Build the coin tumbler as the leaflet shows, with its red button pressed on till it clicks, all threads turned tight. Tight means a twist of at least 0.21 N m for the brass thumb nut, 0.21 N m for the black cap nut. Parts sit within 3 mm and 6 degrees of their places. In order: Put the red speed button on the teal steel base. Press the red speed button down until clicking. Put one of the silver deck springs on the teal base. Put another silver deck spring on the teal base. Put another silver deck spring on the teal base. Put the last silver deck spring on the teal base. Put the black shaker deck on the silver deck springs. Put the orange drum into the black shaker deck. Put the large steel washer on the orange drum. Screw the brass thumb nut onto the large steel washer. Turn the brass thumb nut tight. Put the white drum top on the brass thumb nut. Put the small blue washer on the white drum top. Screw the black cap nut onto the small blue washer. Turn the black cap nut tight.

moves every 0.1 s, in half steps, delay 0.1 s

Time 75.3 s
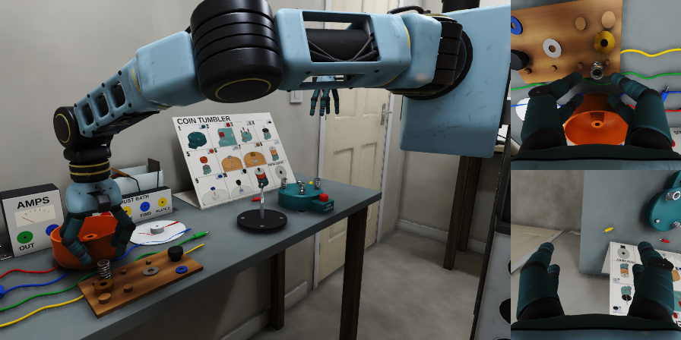C514 R563512528500600500439500421112t519434631i519566631m481566631r481434631e638474525 L430566373495600506420500440037t518527631i519474631m481473631r481526631e498488333

L506500493534498524500
L505502495532498524500
L503514497525498518500
L502524498
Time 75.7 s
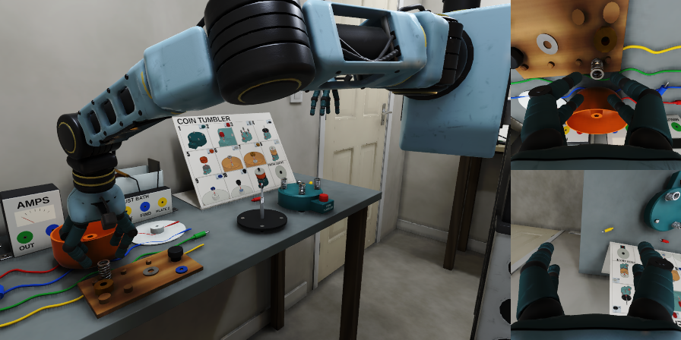C514 R563512528500600500439500421112t519434631i519566631m481566631r481434631e638474525 L431566372482596523421500439037t518527631i519474631m481473631r481526631e504488323

L502522498
hold
hold
hold
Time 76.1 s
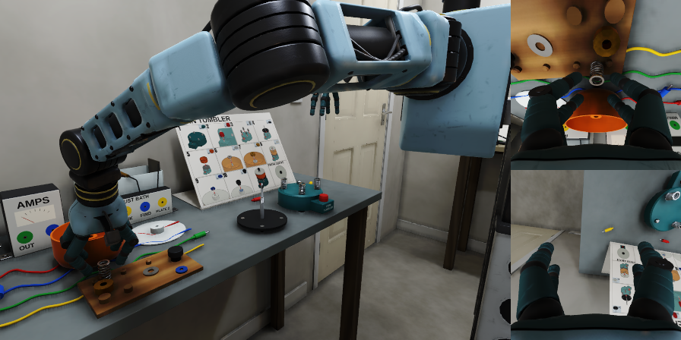C514 R563512528500600500439500421112t519434631i519566631m481566631r481434631e638474525 L430570372479594527421500438037t518527631i519474631m481473631r481526631e504489323

hold
Lt500488500i500511500m500511500r500489500
Lt500497499i500506498m500505499r500496499
Lt500496500i500505500m500504500r500497500
Lt500495500i500505500m500505500r500496500
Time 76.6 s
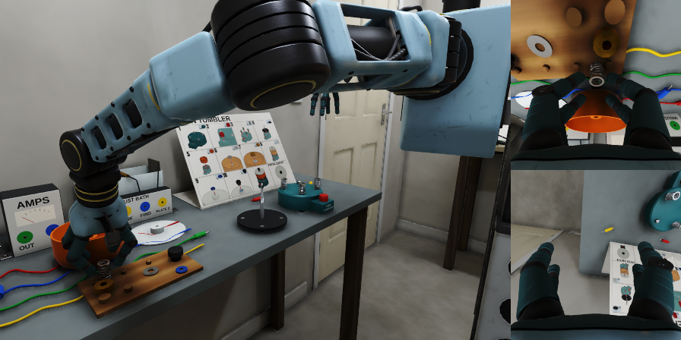C514 R563512528500600500439500421112t519434631i519566631m481566631r481434631e638474525 L431570372479594527421500438025t518521631i519480631m481479631r481521630e504489323

Lt500496501m500504501r500497501
Lt500495500i500505500m500504500
Lt500499500i500501500m500501500r500498500
Lt500494498i500508497m500508497r500492498
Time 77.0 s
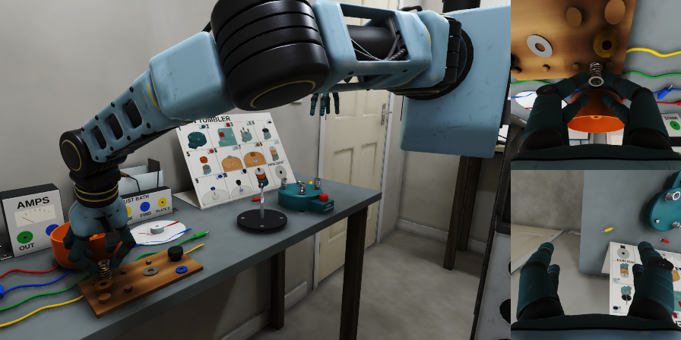C514 R563512528500600500439500421112t519434631i519566631m481566631r481434631e638474525 L431570372479594527421500439018t518517631i519483631m481483631r481518631e504489323

Lt500489496i500515494m500515494r500485494
Lt500487494i500520491m500519492r500482492
Lt500489495i500518492m500513494r500487494
Lt500490496i500517493m500506498r500494498
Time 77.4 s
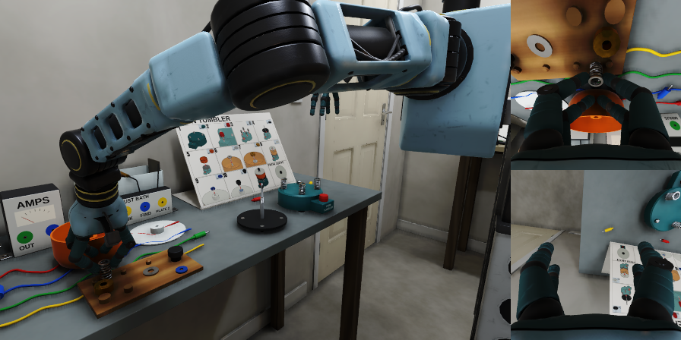C514 R563512528500600500439500421112t519434631i519566631m481566631r481434631e638474525 L431570372479594527421500439014t518514630i519485631m481495627r481507627e504489323

Lt500491497i500516494m500504499r500496499
Lt500492498i500515494m500503499r500497499
Li500515495
Lt500492498i500513495m500502499r500498499
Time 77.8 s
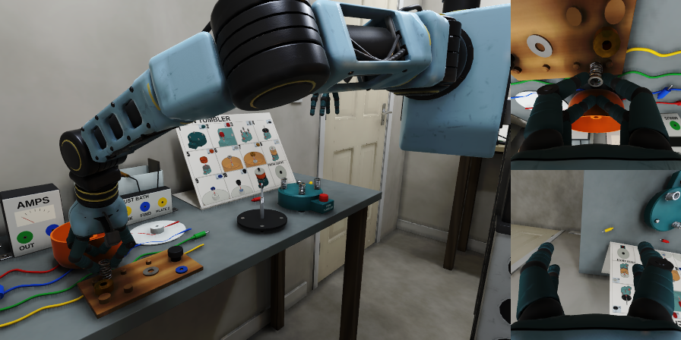C514 R563512528500600500439500421112t519434631i519566631m481566631r481434631e638474525 L431570372479594527421500439014t518515630i519485631m481494627r481507628e504489323

L502494500t500494498i500510496m500499500r500501500
L504474501t500495498i500508497m500497501r500503501
L505446503t500497499i500506498m500495502r500505502
L514412511500502500500i500505498
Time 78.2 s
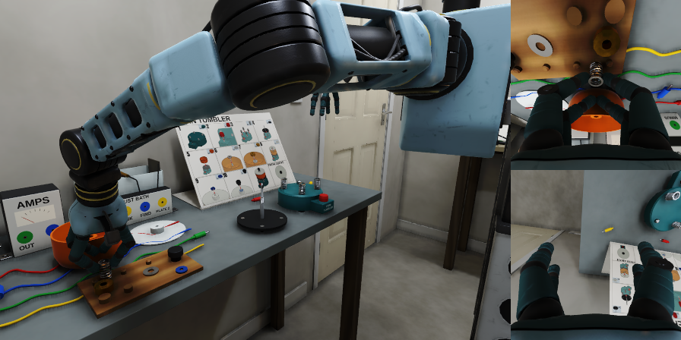C514 R563512528500600500439500421112t519434631i519566631m481566631r481434631e638474525 L431568372479594527421500439015t518515631i519484631m481493628r481509628e505489322

L525390524500504500500i500506498
L545390545500508500500t500495499i500508498m500501500r500499500
L563406568500512500500i500510497m500502499r500498499
L581434586500516500500t500494498m500503499r500497499
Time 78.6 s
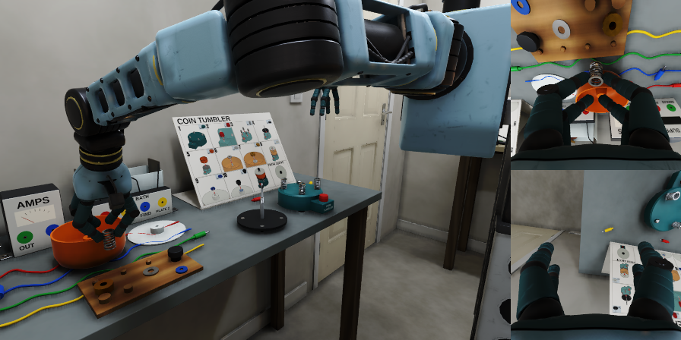C514 R563512528500600500439500421112t519434631i519566631m481566631r481434631e638474525 L435552377480594527420500441015t518515631i519484631m481490629r481511629e508486318

L592460599500518500500t500495499i500508498m500501500r500499500
L599480605500520498500t500496499i500506498m500498501r500502501
Re498502500 L601492607500520498500t500497499i500505498m500496501r500504501e483490521
L603498607500520498500t500498499i500504498m500496501r500504501e477488530
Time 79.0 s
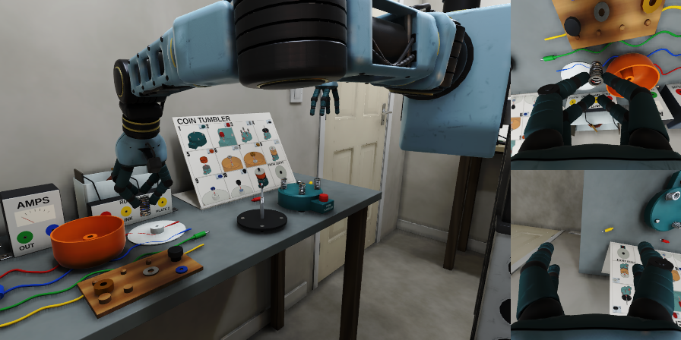C514 R563512528500600500439500421112t519434631i519566631m481566631r481434631e638474525 L449545393482594529414499448015t518515631i519484631m481491629r481511629e507486319

L602498609500520498500i500504499m500496501e471486538
L602500609500520498500i500503499r500503501e467484546
L602500609500520498500t500496499i500506498m500501500r500499500
L603500607502520500500t500495498i500509497m500504499r500496499
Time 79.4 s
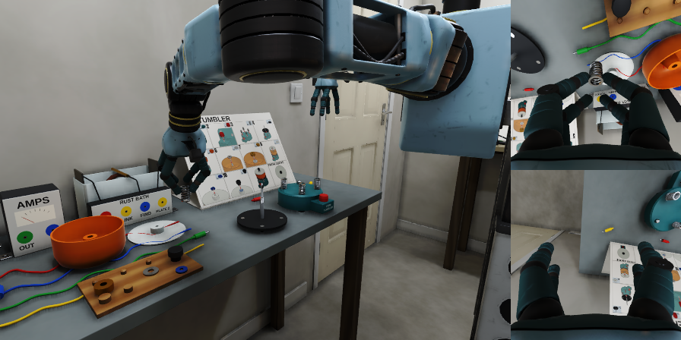C514 R563512528500600500439500421112t519434631i519566631m481566631r481434631e638475525 L465545411486594530409500458016t518516631i519484631m481487630r481514630e502483326

L603500607502520500500t500494498i500510496m500505498r500495498
L603500607502520498500i500509497
L603498607500520498500t500496499m500501500r500499500
L603498607500518498500i500507498m500499501r500501501e466482605
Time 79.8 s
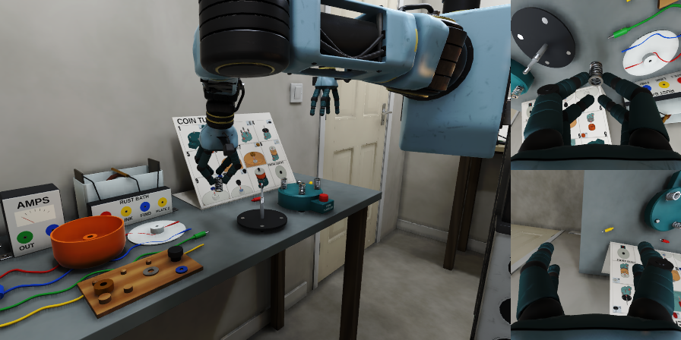C514 R563512528500600500439500421112t519434631i519566631m481566631r481434631e638475525 L481545429489594532405500468015t518515631i519484631m481491628r481510629e496481338

L601498607500518500500r500502501
L601498607502518500500t500497499i500506498m500498501r500502501
L601500607502520498500i500505499m500498501r500503501
L601500607502520498500t500498500i500504499m500497501r500503501
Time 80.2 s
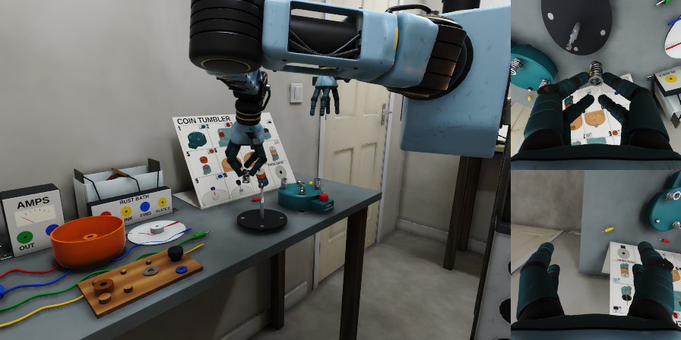C514 R563512528500600500439500421112t519434631i519566631m481566631r481434631e638474525 L497545447492594533402499478015t518516631i519484631m481490630r481512630e491479357

L601500605502520498500e504492626
L601498607502520500500i500504499m500497501r500502501
L601498607502520500500r500502500
L601498607502518498500i500503499
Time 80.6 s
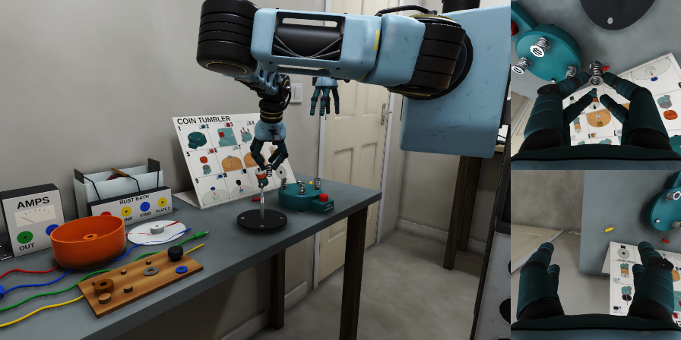C514 R563512528500600500439500421112t519434631i519566631m481566631r481434631e638474525 L513545465496594533401500489016t518516632i519484631m481487631r481514631e493478378

L599500605502518498500t500498499
L596506602502518498500r500501500
L588518592502518500500m500499500
L565536568
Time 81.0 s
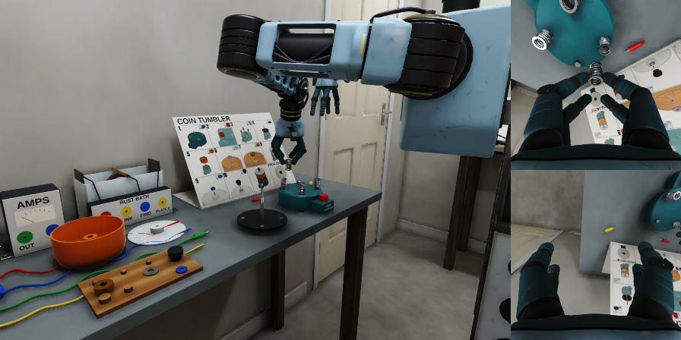C514 R564512528500600500439500421112t519434631i519566631m481566631r481434631e638474525 L528546482500594533400500499016t518516631i519484631m481486631r481515630e500480397

L538546539502508500500i500504499m500500499
L517538516t500497499i500506498m500502499r500498500e515520524
L503522503t500496499i500507498m500503499r500497499e508508512
Li500508498m500504499r500496499
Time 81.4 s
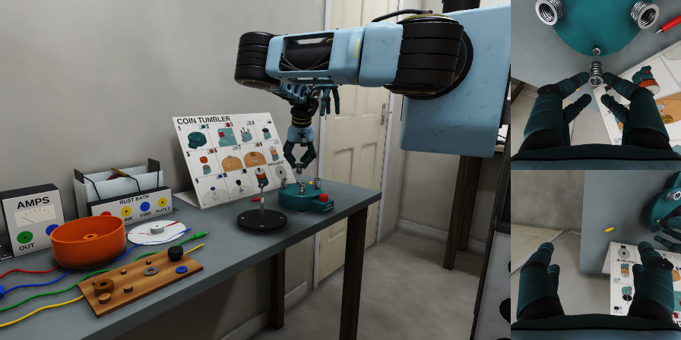C514 R564512529500600500439500421112t519434631i519566631m481566631r481434631e638474525 L535552490501594533400500504016t518516631i519484631m481486630r481515630e503483403

hold
Li500506498m500501500r500499500
Lt500497499i500505498m500499500r500501500
Li500504499m500498501r500502501
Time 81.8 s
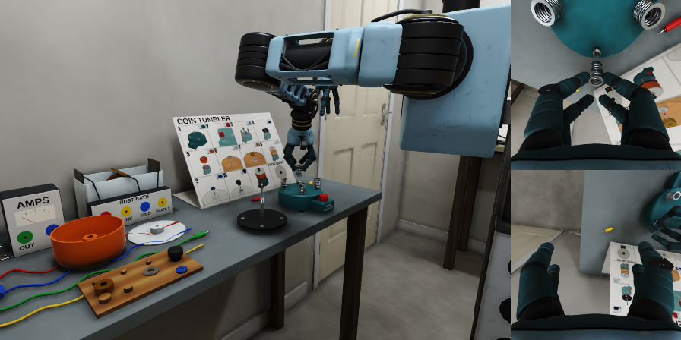C514 R564512528500600500439500421112t519434631i519566631m481566631r481434631e638474525 L535553490501594534400500504015t518516632i519485632m481489630r481512630e503483403

Lm500497501r500503501
Li500503499
Lt500498499
hold
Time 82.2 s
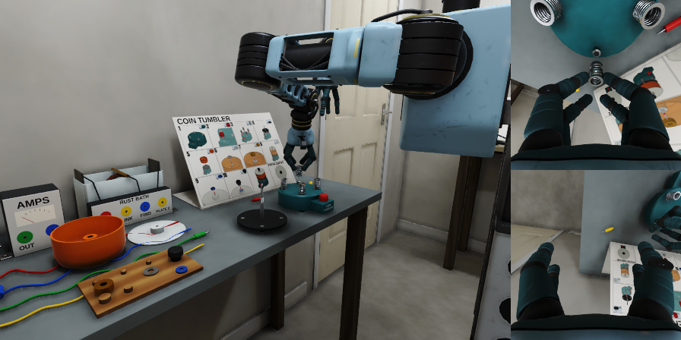C514 R564512528500600500439500421112t519434631i519566631m481566631r481434631e638474525 L535553490501594534400500504016t518516631i519484632m481487630r481514630e503483403

Li500503499m500499500r500501500
hold
Lt500497500i500506498m500501500r500499500
L499500496t500496499i500508497m500503499r500497499
Lt500495499i500509497m500505499r500495499
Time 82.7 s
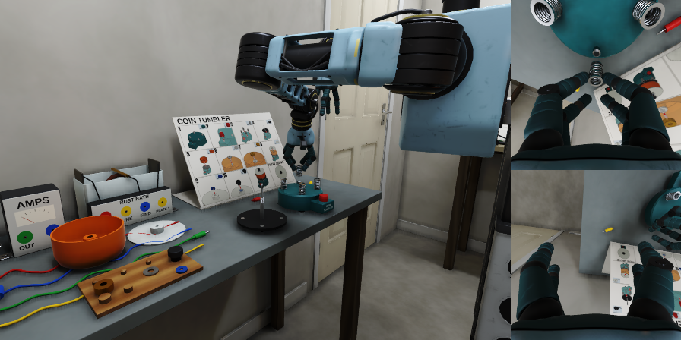C514 R564512528500600500439500421112t519434631i519566631m481566631r481434631e638474525 L535553490501594534400500504016t518516631i519484632m481486631r481515631e503483403

L499500494t500496499i500507498m500503499r500497499
Li500505498m500500499r500500499
Lt500497499m500498500r500502500
Li500504499m500497501r500503501
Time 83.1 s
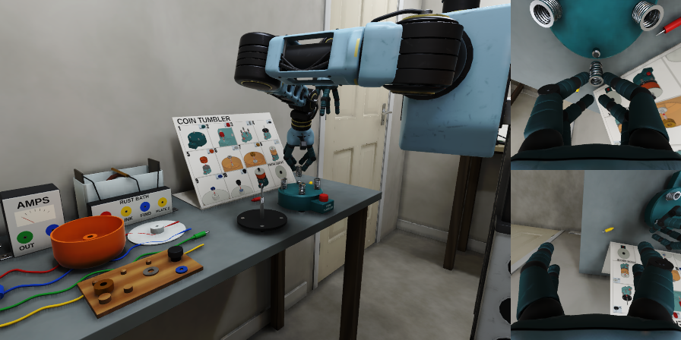C514 R564512528500600500439500421112t519434631i519566631m481566631r481434631e638474525 L535553489501594534400500504015t518516632i519484631m481489629r481512629e503483403

L500498498t500498499i500504499
L499500494i500503499m500498501r500502501
L500504490498500500500
L500506484
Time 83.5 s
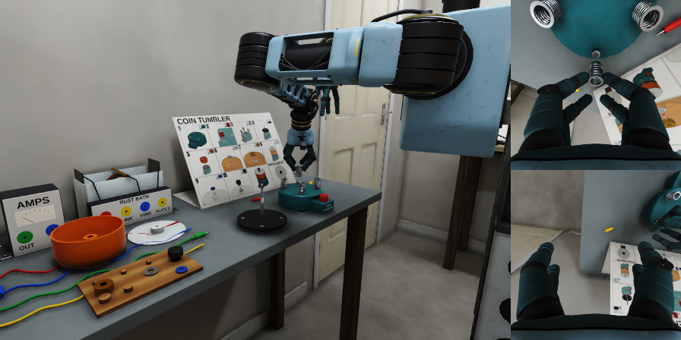C514 R564512528500600500439500421112t519434631i519566631m481566631r481434631e638474525 L535553489501594534400500504016t518516631i519484631m481487630r481514630e503483402

L500508484496500501500
L499508485i500504499
L500508490t500497499i500505498m500501499r500499499
L501508494
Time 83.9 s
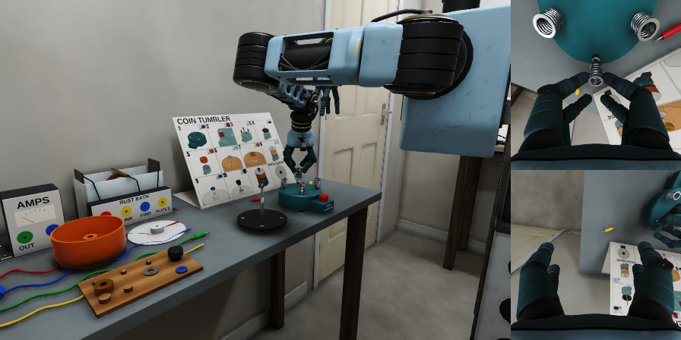C514 R564512528500600500439500421112t519434631i519566631m481566631r481434631e638474525 L535554487501595532400500504016t518516631i519484631m481486630r481515630e502484402

L501508496
L501508496t500496499i500507498m500502500r500498500
L501508496t500494498i500509497m500504499r500496499
L501512496i500510497m500505499r500495499
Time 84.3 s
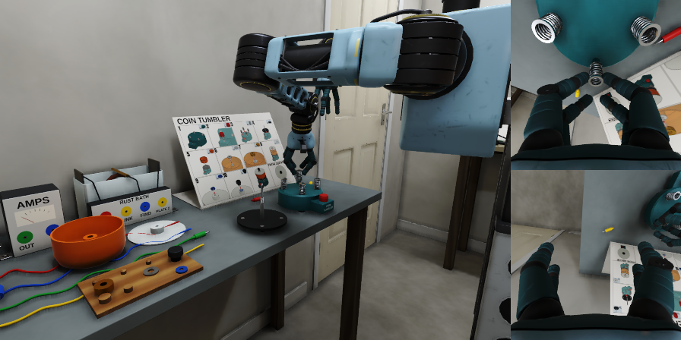C514 R564512528500600500439500421112t519434631i519566631m481566631r481434631e638474525 L535556487501595532400500504015t518516631i519484631m481488630r481513630e503484402

L500516498i500509497m500503499r500497499
L500516498t500496499i500507498m500499500r500501500
Lt500497499i500506498
Li500505498m500496501r500504501
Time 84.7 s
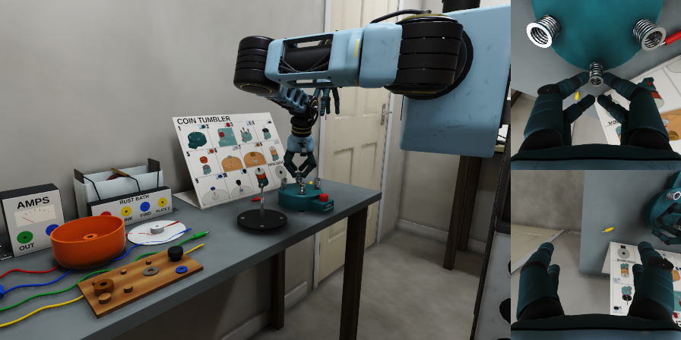C514 R564512528500600500439500421112t519434631i519566631m481566631r481434631e638474525 L535559487501595532400500504015t518515631i519484631m481491629r481511629e503486402

Lt500498499i500504499
Lm500497501r500503501
Lt500497499i500505498m500499500r500501500
Lm500501500r500499500
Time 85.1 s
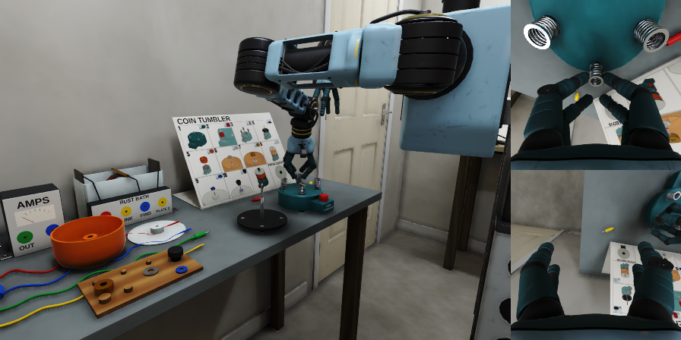C514 R564512528500600500439500421112t519434631i519566631m481566631r481434631e638474525 L535559487501595532400500504016t518516631i519484631m481488630r481514630e503486402

Lt500499500i500502500r500499500
Lt500501500i500499500m500499500r500501500
Lt500503500i500496500m500496500r500504500
Lt500505500i500495500m500494500r500506500
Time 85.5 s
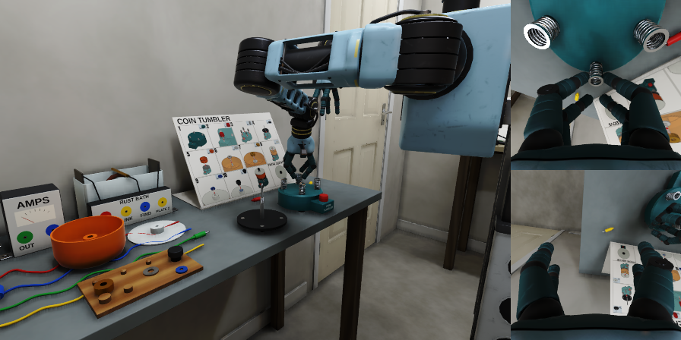C514 R564512528500600500439500421112t519434631i519566631m481566631r481434631e638474525 L535559487501595532400500504017t518517631i519483632m481488630r481514630e503486402

Lt500507500i500493500m500491501r500507501
Li500495500m500492501r500506501
Lt500503500r500505501
Lm500496501
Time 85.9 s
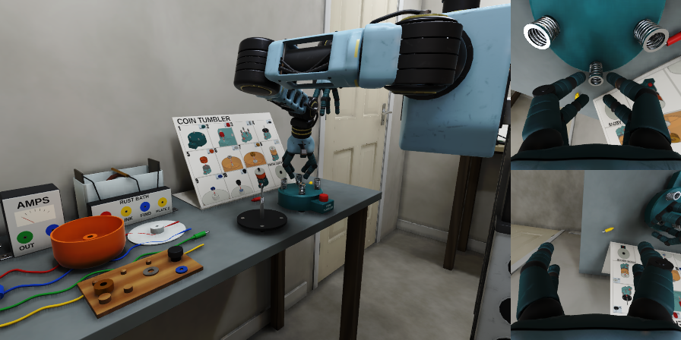C514 R564512528500600500439500421112t519434631i519566631m481566631r481434631e638474525 L535559487501595532400500504030t518523631i519477631m481479630r481520630e503486402

hold
hold
Lr500501500
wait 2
L498476491498500500500t500504500i500496500m500495500r500505500
L490456481
L472448451492500500500
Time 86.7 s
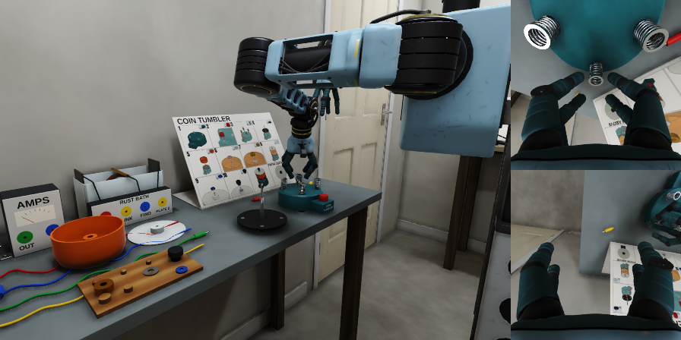C514 R564512529500600500439500421112t519434631i519566631m481566631r481434631e638474525 L534557486501595531400500504034t518525631i519475631m481475631r481525631e502484401

L451456417485500501500
L437466391482500500500
L429470377477500501500
L426472373477500501500e466474404
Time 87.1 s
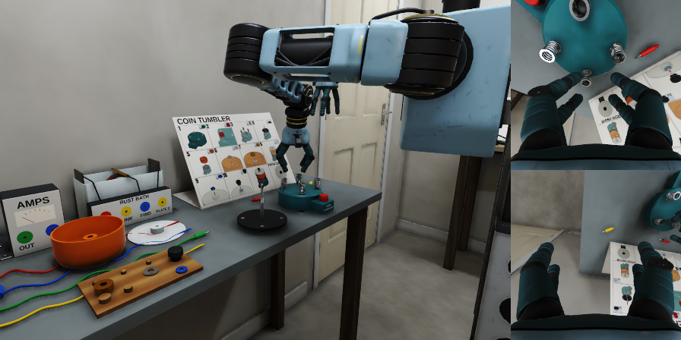C514 R564512528500600500439500421112t519434631i519566631m481566631r481434631e638474525 L527550474501597525400500504039t518528631i519473631m481472631r481528631e496480389

L426472373475500501500e473472402
L426474373475500501500
L426476373475500501500
L428478375475500501500
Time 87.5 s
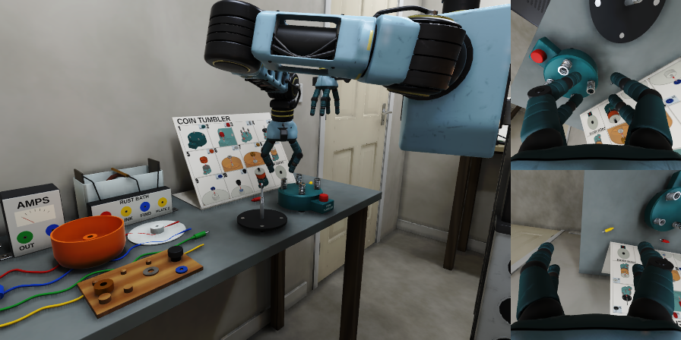C514 R564512528500600500439500421112t519434631i519566631m481566631r481434631e638475525 L515546453500599513400500504039t518528631i519472631m481472631r481528631e492476372

L432486382477500501500
L449508410482500500500
L468530441
L486532470
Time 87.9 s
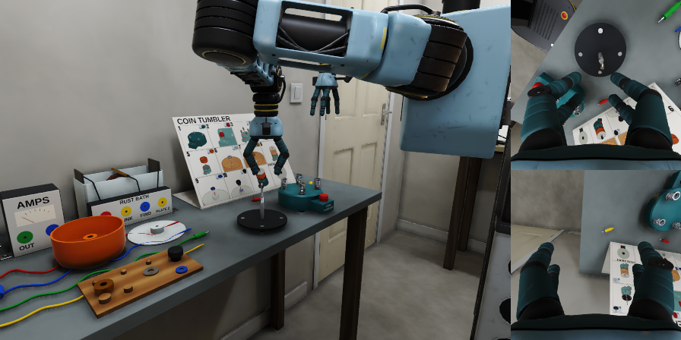C514 R563512528500600500439500421112t519434631i519566631m481566631r481434631e638475525 L505545436500600502400500504039t518528631i519472631m481472631r481528631e492476360

hold
hold
hold
L500500498
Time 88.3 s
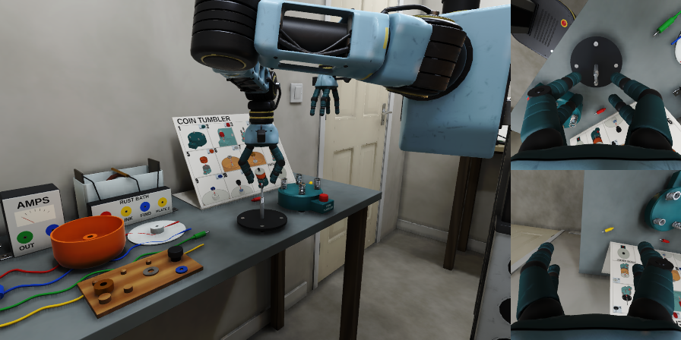C514 R563512528500600500439500421112t519434631i519566631m481566631r481434631e638475525 L504548433501600500400501504039t518528631i519472631m481472631r481528631e491477359

L500500498
hold
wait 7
L501514506t500495500i500505500m500505500r500496500
L501532515t500494500i500506500r500495500
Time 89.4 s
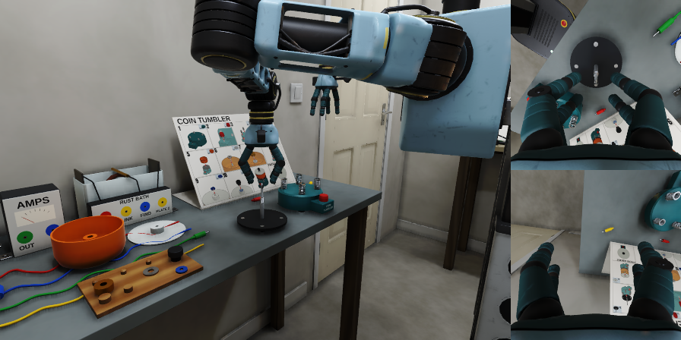C514 R563512528500600500439500421112t519434631i519566631m481566631r481434631e638475525 L504549434500600500400500504038t518527631i519473631m481472631r481528631e491478360

L503548523500500502500m500505500
L502556525t500494500i500506500m500506500r500495500
L504556519t500494500i500506500m500505500r500495500e499518533
L502554511t500494500i500506500m500505500e500516527
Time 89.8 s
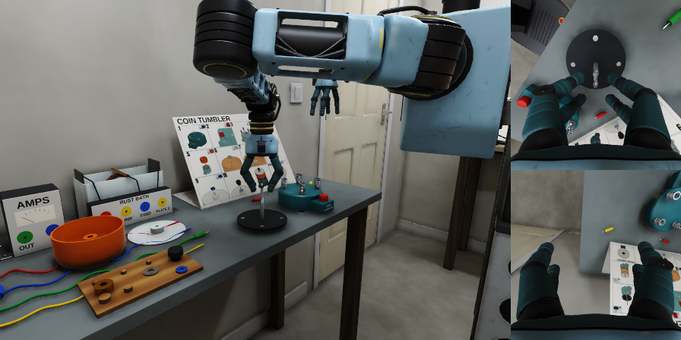C514 R563512528500600500439500421112t519434631i519566631m481566631r481434631e638475525 L504557438500600499400500504023t518519631i519480631m481479631r481522631e491481365

L501550504t500494500i500506500m500505500r500495500
L500544500t500494500i500506500m500505500r500496500
L500530498t500494500i500506500m500505500r500496500
Lt500494500i500506500m500505500r500496500
